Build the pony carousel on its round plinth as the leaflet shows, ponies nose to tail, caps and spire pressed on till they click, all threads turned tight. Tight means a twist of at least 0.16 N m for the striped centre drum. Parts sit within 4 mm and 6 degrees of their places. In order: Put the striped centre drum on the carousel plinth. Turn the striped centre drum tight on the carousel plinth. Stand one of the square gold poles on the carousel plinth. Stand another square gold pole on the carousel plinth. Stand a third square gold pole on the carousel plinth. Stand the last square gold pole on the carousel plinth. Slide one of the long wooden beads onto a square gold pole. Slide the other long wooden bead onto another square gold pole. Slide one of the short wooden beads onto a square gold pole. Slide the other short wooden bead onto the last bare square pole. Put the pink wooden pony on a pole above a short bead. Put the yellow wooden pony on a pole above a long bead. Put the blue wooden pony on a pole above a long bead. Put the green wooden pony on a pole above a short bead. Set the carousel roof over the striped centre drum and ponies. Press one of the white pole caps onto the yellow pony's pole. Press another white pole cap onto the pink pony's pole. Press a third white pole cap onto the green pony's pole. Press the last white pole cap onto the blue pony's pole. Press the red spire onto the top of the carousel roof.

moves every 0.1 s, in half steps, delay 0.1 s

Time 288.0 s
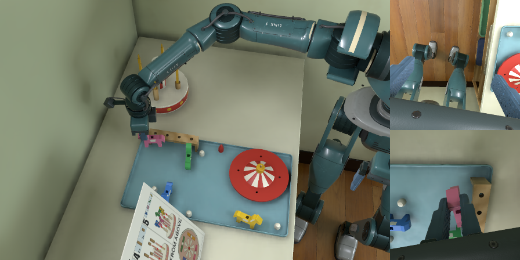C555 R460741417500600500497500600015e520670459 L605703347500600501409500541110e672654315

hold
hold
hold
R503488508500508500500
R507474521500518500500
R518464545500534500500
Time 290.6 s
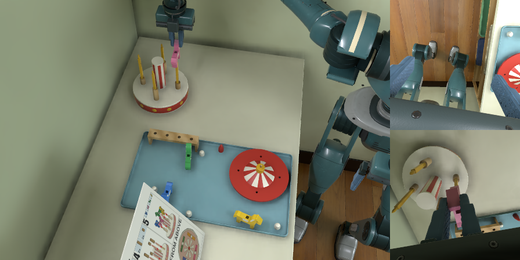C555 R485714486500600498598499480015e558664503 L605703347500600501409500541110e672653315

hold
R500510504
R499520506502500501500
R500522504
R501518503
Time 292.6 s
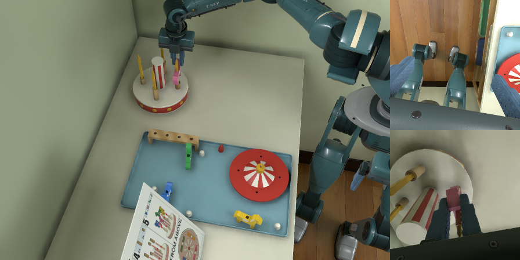C555 R485737486500600499598500480015e558671503 L605703347500600501409500541110e672653315

R501534498e495514497
R500522500e496512498
R500510500e498506499
Re498506499
hold
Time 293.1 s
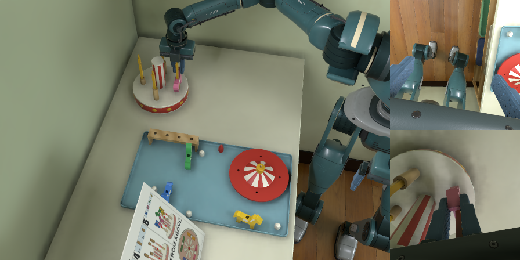C555 R485745486500600499598500480015e557674502 L605703347500600501409500541110e672654315

hold
R502500501500500500513
hold
R500500500
hold
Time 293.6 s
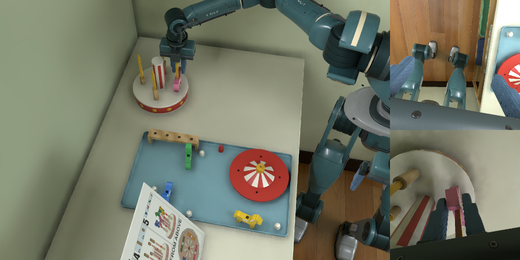C555 R485745486500600499598500480026e557675502 L605703347500600501409500541110e672653315

R500496500
R500478500
R500454500
R498426499
R499408497e503472504
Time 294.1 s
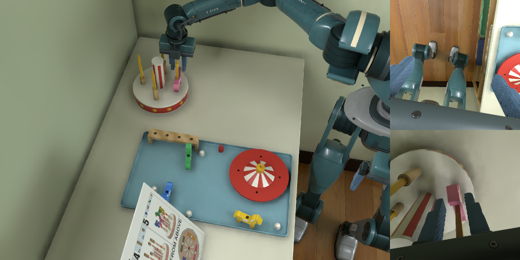C555 R485740486500600499598500480028e558673503 L605703347500600501409500541110e672653315

R499412497e503478504
R502428496500498500503
R506456487501488498500
R512482472499474497503
R518496451498454499500
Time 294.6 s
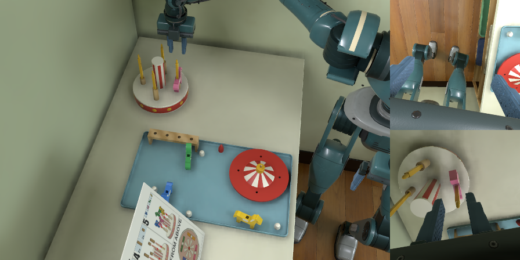C555 R486720485500600499599500484031e559666503 L605703347500600501409500541110e672653315

R526504435500438500500e505502503
R534508419501422498500e502506501
R537512407501412498500e491506496
R537512402499410497500e486502493
R539512403499410497500e480504490
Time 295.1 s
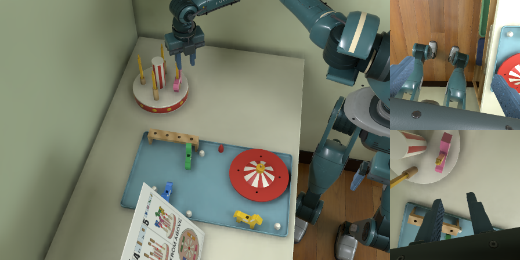C555 R493721467501600500590499543034e559667503 L605703347500600501409500541110e672654315

R539514403499410497500e477506488
R539514403498408499500e470506483
R538512405498410499500e464504478
R539512403499408497500e456502471
R539512403499410497500e451500464
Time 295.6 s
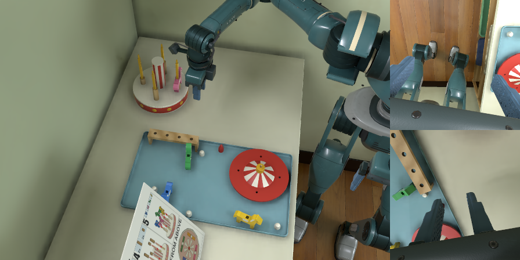C555 R504724441500600500527500596034e551667499 L605703347500600501409500541110e672653315

R538512405498410499500e449500459
R538512405498410499500e447500454
R541512404499408497500e440502441
R541512404499410497500e441502435
R539512403498410499500e442502429
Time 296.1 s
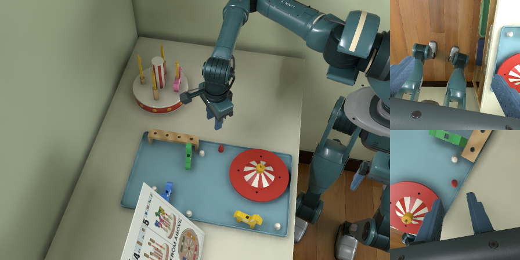C555 R514727416501600501446500584034e537668487 L605703347500600501409500541110e672653315

R538514405498410499500e445502421
R538512405498408499500
R538512405498410499500
R539512403498410499500
R540512406500410500500
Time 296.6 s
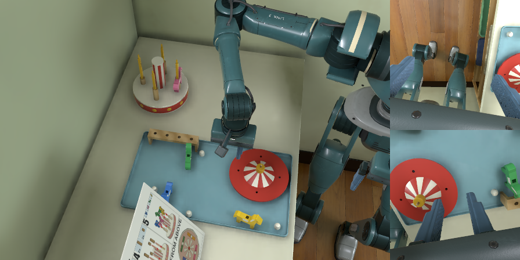C555 R525730390500600500401500514034e523668465 L605703347500600501409500541110e672653315

R539512403498408499500
R539512403498408499500
R537512407498412499500e490502394
R536512413500416500500
R532512422498426499500
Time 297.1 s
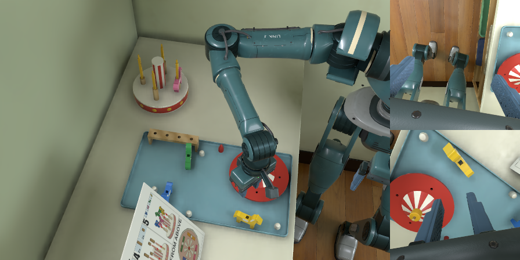C555 R535733365500600500423500436034e516671437 L605703347500600501409500541110e672653315

R521518448498450499500
R511522474498474499500
R504516491500490500500
hold
R500502500
